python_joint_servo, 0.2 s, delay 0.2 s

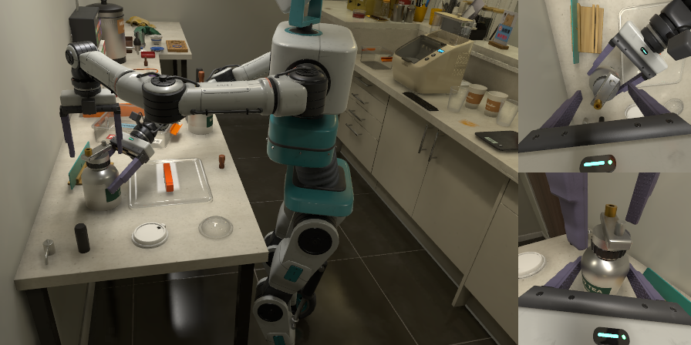R joints 59 6 -83 62 -101 16 -19, 595 191 873, 41 80 -45, 89 -45 0, 99. L joints 88 24 -82 61 -95 96 -30, 593 189 973, 0 0 -100, -91 -40 0, 110. Torso joints 388. Base. Camera 73 1150 1521, 6 -86 -50, -99 -11 7
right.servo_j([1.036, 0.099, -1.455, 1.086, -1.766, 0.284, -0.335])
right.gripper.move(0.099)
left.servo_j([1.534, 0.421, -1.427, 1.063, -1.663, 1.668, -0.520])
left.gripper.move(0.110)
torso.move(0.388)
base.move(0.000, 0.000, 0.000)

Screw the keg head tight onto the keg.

right.servo_j([1.039, 0.095, -1.456, 1.081, -1.769, 0.291, -0.330])
right.gripper.move(0.089)
left.servo_j([1.527, 0.418, -1.410, 1.057, -1.675, 1.677, 0.221])
